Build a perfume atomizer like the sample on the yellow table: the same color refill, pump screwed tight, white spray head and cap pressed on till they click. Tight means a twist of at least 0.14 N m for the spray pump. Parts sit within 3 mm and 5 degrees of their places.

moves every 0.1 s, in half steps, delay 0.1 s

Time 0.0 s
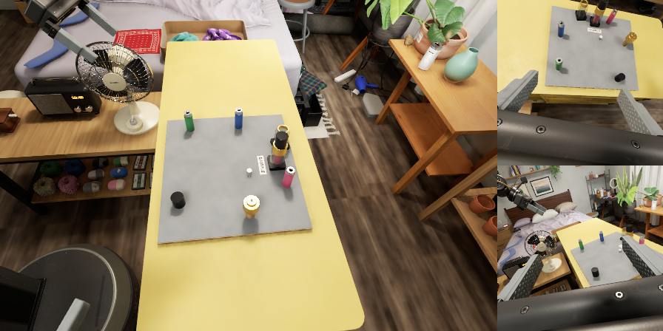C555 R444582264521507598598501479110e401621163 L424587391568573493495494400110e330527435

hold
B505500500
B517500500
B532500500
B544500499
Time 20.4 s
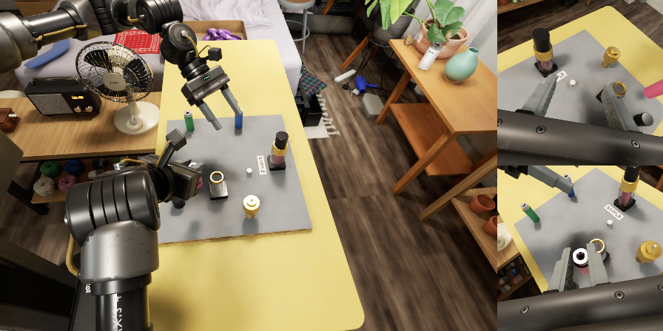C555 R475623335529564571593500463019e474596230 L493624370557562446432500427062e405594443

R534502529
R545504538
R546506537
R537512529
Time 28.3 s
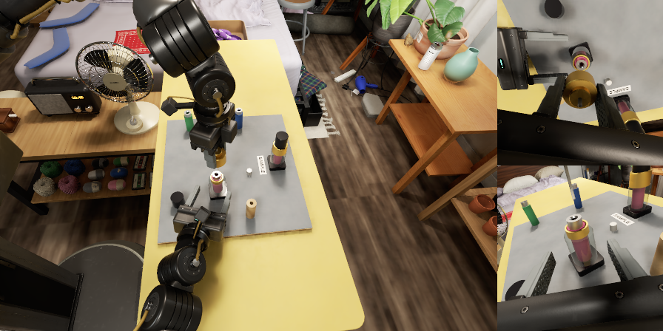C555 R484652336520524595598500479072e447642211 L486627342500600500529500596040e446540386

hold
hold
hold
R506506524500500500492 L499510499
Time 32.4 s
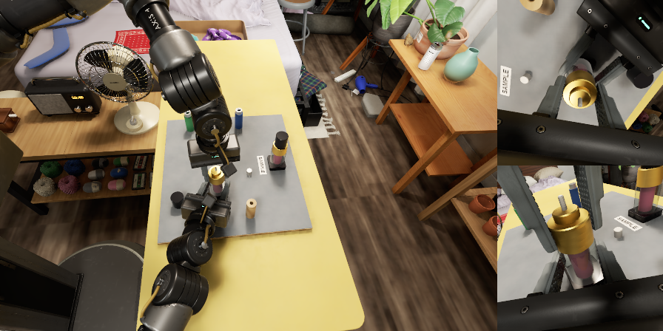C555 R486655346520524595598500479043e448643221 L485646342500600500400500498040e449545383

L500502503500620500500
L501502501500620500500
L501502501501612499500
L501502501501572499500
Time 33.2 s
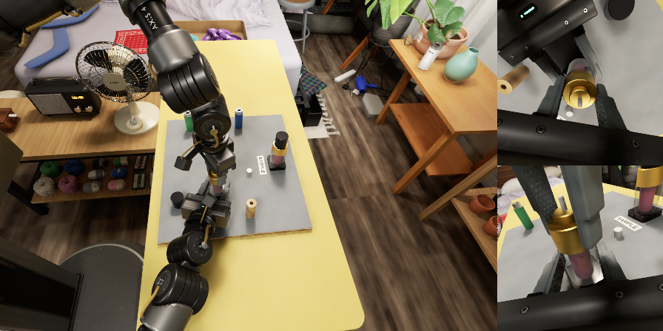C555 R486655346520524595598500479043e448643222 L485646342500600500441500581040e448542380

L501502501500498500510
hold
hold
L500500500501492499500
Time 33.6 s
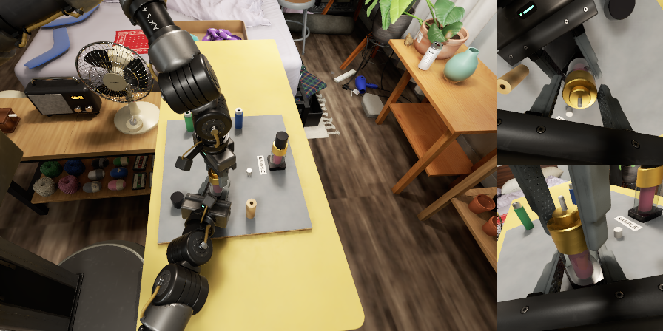C555 R486655346520524595598500479043e448643221 L485646343500600500441500581050e448542380

L500498500500452500500
L500498500500408500500
L500500500500384500500
L500502500500378500500
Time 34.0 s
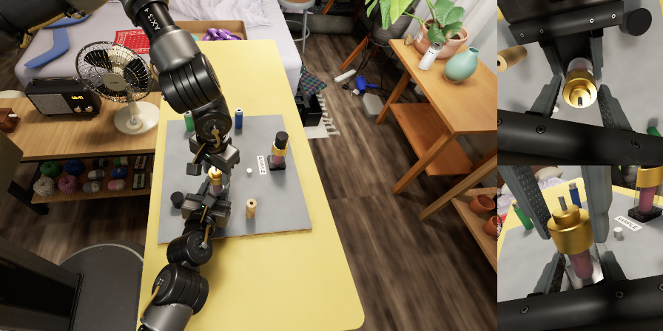C555 R486655346520524595598500479043e448643221 L485646343500600500408500540050e449545383

L500500500499378499500
L500500500500376500500
L499500499500376500500
L500500500500378500500
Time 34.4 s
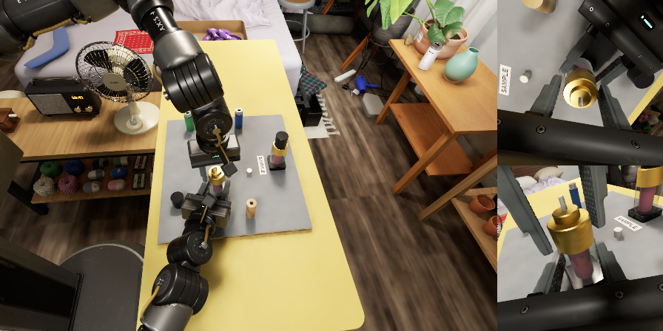C555 R486655346520524595598500479043e448643221 L485646343500600500410500456050e450551386

L500500500500378500500e502520509
L500500500500376500500
L500500500500376500500
L500500500500378500500e501504501
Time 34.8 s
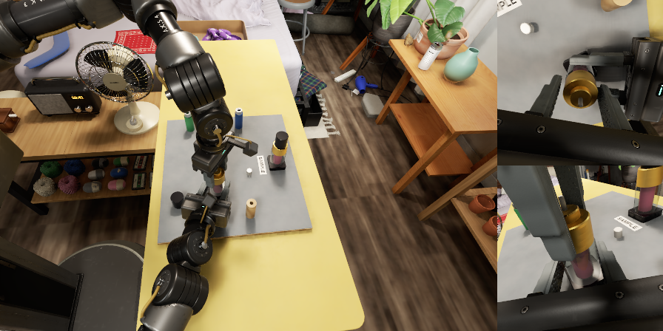C555 R486655346520524595598500479043e448643221 L486646343500600500474500403050e450556388

L500500500500378500500
L499500499500378500500e500490492
L499500499500376500500
L500498500500376500500e499494499
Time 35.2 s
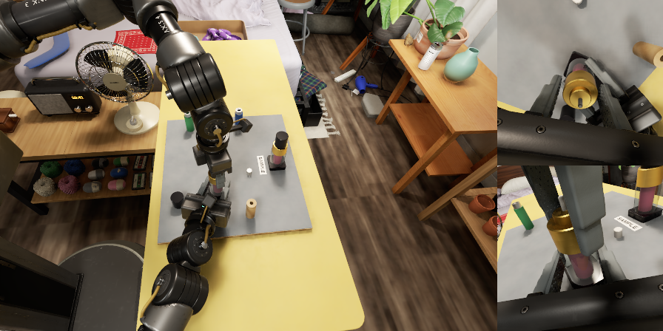C555 R486655346520524595598500479043e448643221 L486646342500600500556500417050e450555388

L499500501500376500500e500500500
L500500500500378500500e500496497
L500500500500376500500e500500500
L500500500500376500500e500502500
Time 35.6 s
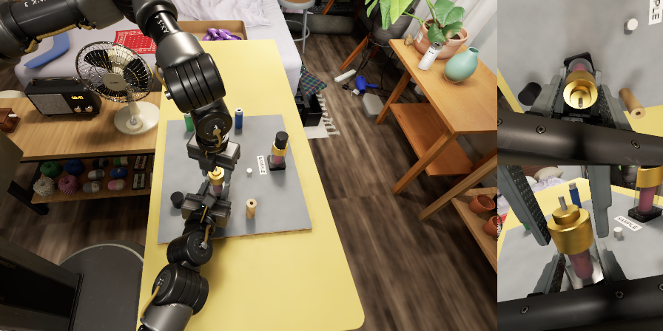C555 R486655346520524595598500479043e448643221 L486646342500600500599500488050e450555388

L500500500500378500500e500500500
L500500500500384500460
L500498500500424500460
L500500500500468500460
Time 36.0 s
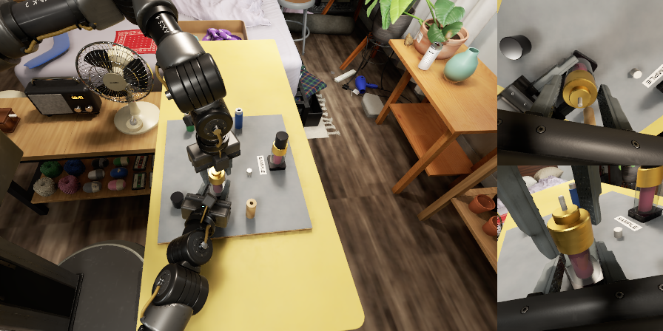C555 R486655346520524595598500479043e448643221 L485646342500600500581500558049e451556388

L500500500
L500500500500500500490
L500500500500500500490
L500500500500508500490
L500500500500550500500e497486497
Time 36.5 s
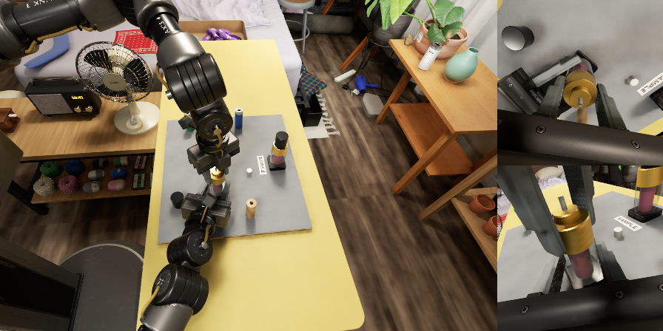C555 R486655346520524595598500479043e448643221 L485646343500600500581500559040e451556388

L500500500500594500500
L500502500500620500500
L500502500500626500500e496472487
L500502500500628500500
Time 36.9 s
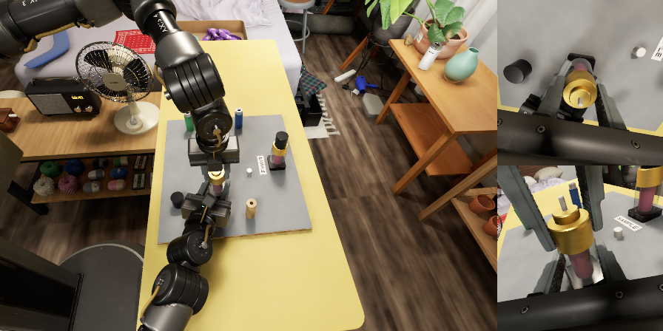C555 R486655346520524595598500479043e448643221 L486646343500600500599500489040e450552386

L500502500500626500500
L500502500500626500500
L500502500501626501500e497476481
L500502500501626501500
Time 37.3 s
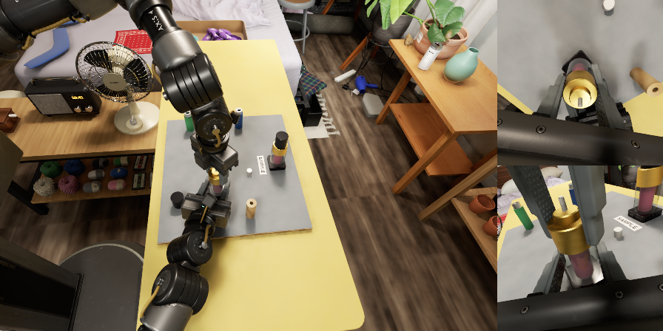C555 R486655346520524595598500479043e448643221 L486646342500600500555500417040e449547384

L500502500500626500500e498488491
L500502500501626499500e500498497
L499502501501626499500e500500500
L500502500501626499500e500498497
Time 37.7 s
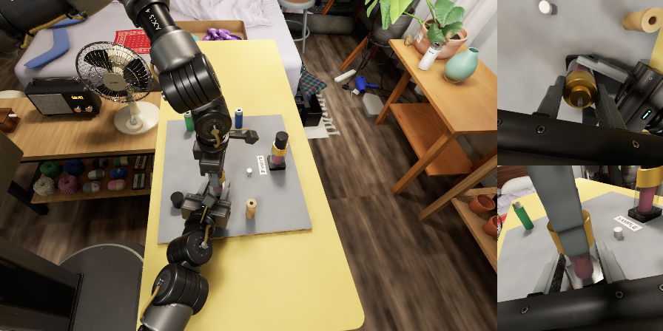C555 R486655346520524595598500479043e448643221 L485646342500600500472500404040e449545383

L500502500503626500500e500500497
L500502500501626501500e501506501
L500502500500626500500
L500502500500626500500e501502501
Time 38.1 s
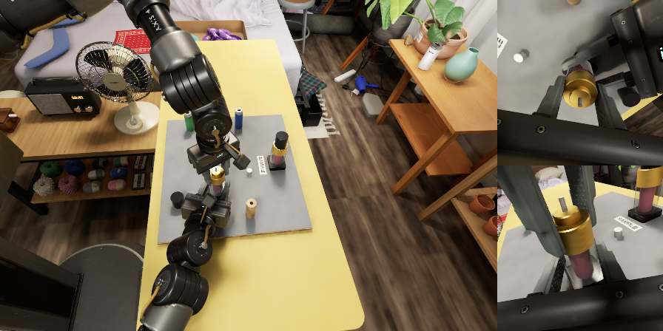C555 R486655346520524595598500479043e448643221 L485646342500600500408500461040e449545382

L500502500501626499500
L501502501501628499500e501504501
L501502501500628500500
L501502501500626500500
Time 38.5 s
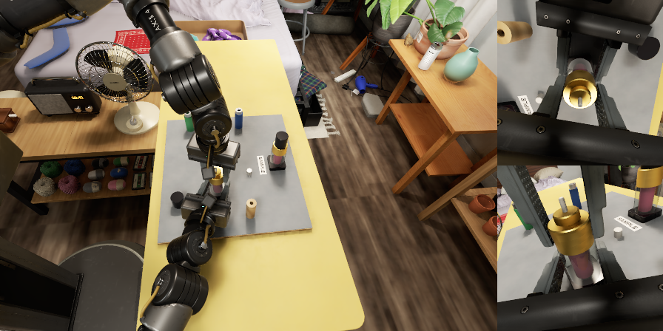C555 R486655346520524595598500479043e448643221 L485646342500600500411500546040e449545382

L500502500501618499500
L500500500501578499500
hold
L501500501500506500500
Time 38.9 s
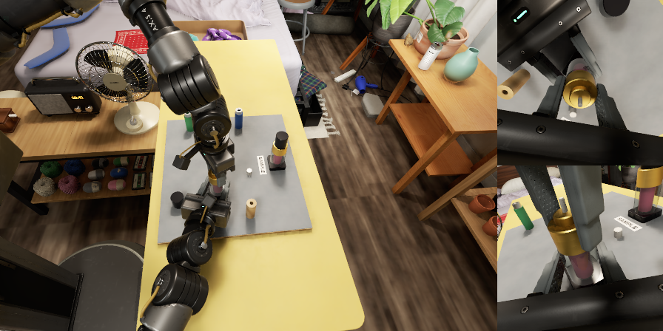C555 R486655346520524595598500479043e448643221 L485646342500600501449499586040e448542380

hold
hold
L500500500499500499514
L500500500499500499509
hold
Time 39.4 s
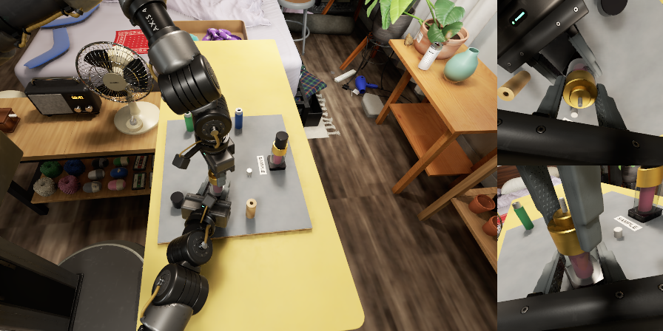C555 R486655346520524595598500479043e448643222 L485646342500600500450500586040e448542380

hold
L500500500500474500500
L500500500500428500500
L500500500500390500500
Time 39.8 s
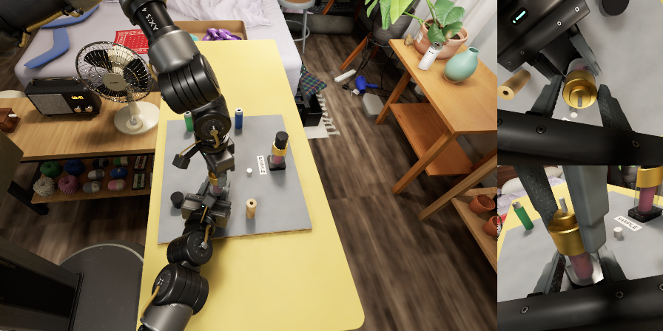C555 R486655346520524595598500479043e448643222 L485646343500600500440500580049e449543381

L500500500500376500500
L500500500500374500500
L500500500500374500500
L500500500500376500500
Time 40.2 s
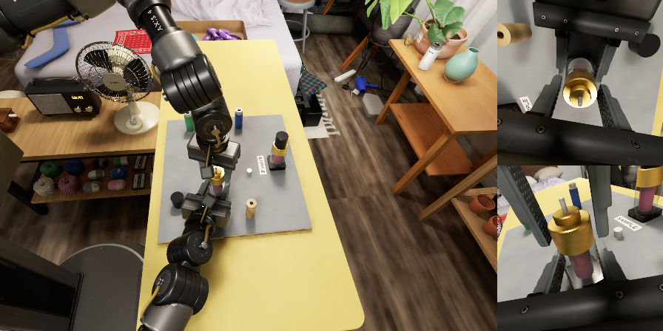C555 R486655346520524595598500479043e448643221 L486646342500600500400500507049e450549385

L500500500500374500500
L500500500500374500500
L499502499500374500500e502522511
L500500500500374500500
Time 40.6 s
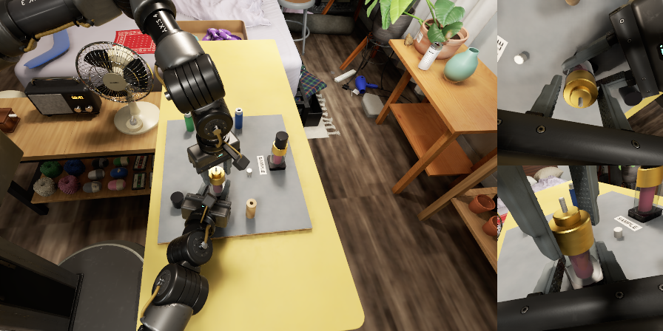C555 R486655346520524595598500479043e448643221 L486646342500600500431500428049e450554387

L500500500500374500500e501508501
L500500500500374500500e500500500
L499500499500376500500e500496497
L500500500500376500500e500500500
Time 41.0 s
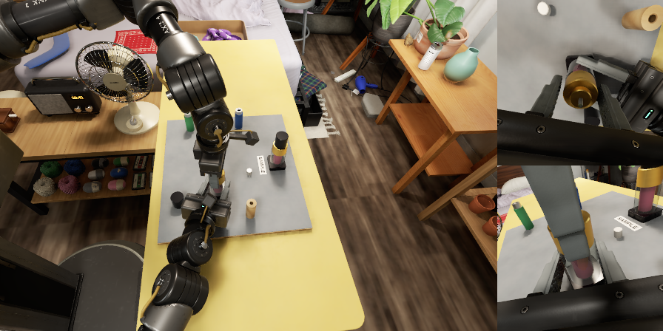C555 R486655346520524595598500479043e448643221 L486646342500600500512500401049e451555388

L500500500500376500500e500500500
L499500501500374500500e500500500
L499500501500372500500
L500500500500374500500e500498497
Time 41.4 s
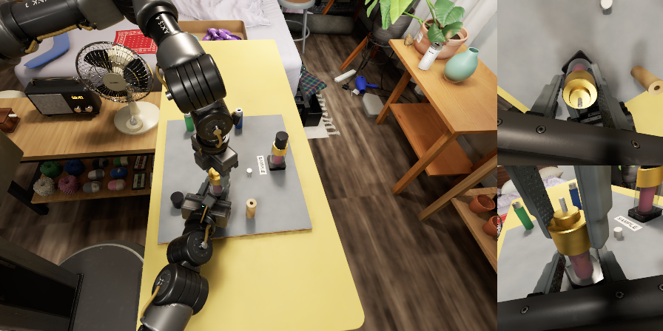C555 R486655346520524595598500479043e448643221 L485647343500600500584500445049e451556388

L500500500500374500500
L500498500500374500500e499490496
L500500500500374500500
L500500500500400500460
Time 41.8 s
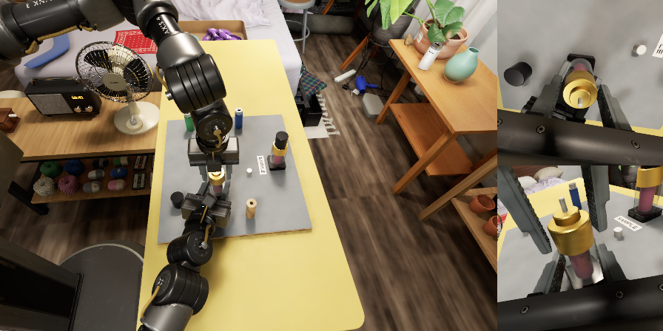C555 R486655346520524595598500479043e448643221 L486646343500600500596500529049e451555388

L500500500500448500460
L500500500500484500460
L500500500500498500460
L500500500500500500490
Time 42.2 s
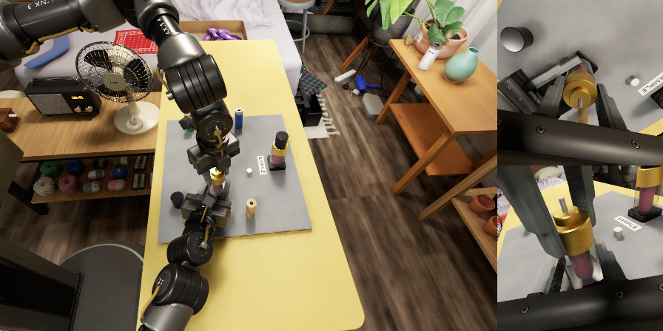C555 R486655346520524595598500479043e448643221 L485647343500600500580500560041e451557388

L500500500500500500490
L500500500500526500490e499488496
L500500500500574500500
L500500500500610500500
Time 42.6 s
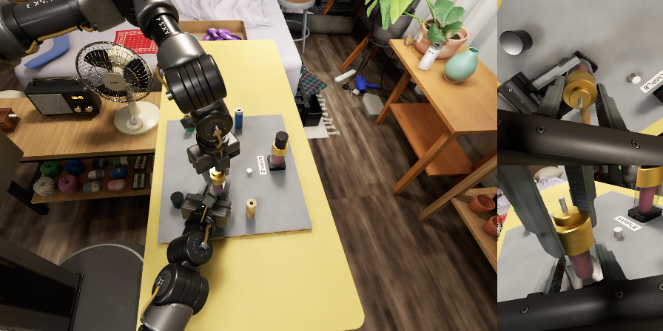C555 R486655346520524595598500479043e448643221 L485647343500600500591500542041e451555388

L500500500500624500500e496474490
L500500500500626500500
L500500500500626500500
L500500500500626500500
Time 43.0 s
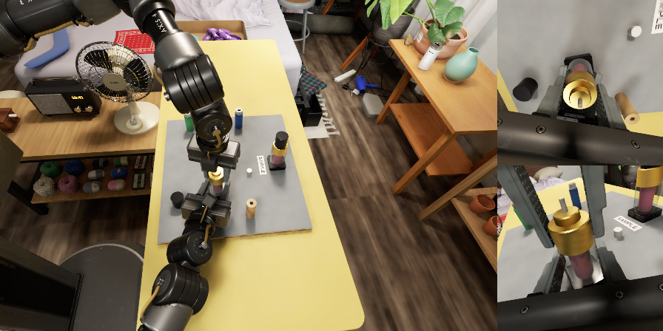C555 R486655346520524595598500479043e448643222 L486647343500600500590500457041e450551386

L500500500500626500500e497472481
L500500500501626501500
L500500500501626499500e498484486
L499500501501626499500
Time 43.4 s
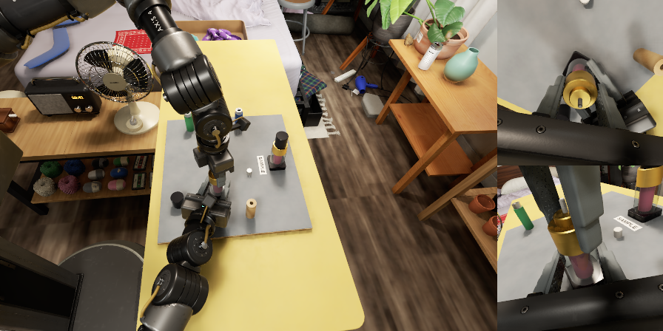C555 R486655346520523595598500479043e448643222 L486647342500600500525500403041e449546383

L499500501500626500500e499496499
L499500501501626501500e500498497
L500500500503626500500e501504499
L500500500501626499500
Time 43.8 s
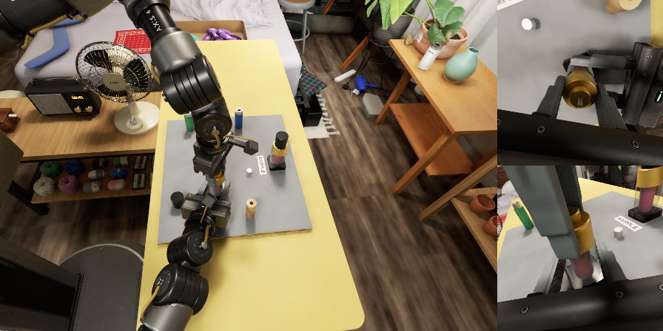C555 R486655346520524595598500479043e448643221 L486647342500600500442500419041e449545382

L499500501500626500500e501502501
L500500500500626500500
L500500500501626499500e501504501
L500500500501628499500
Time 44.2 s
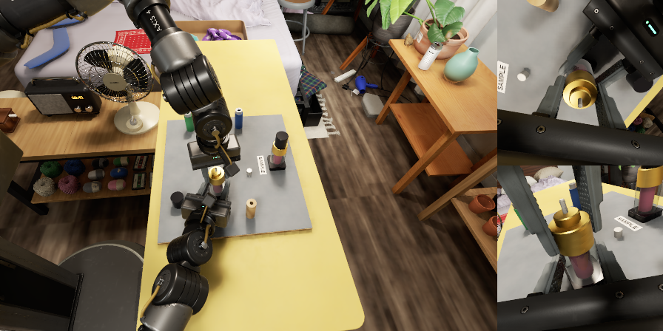C555 R486655346520524595598500479043e448643222 L485647342500600500400500493041e449545382

L501500501500626500500e500504503
L501500501500626500500
L501500501500626500500
L500500500501600499500
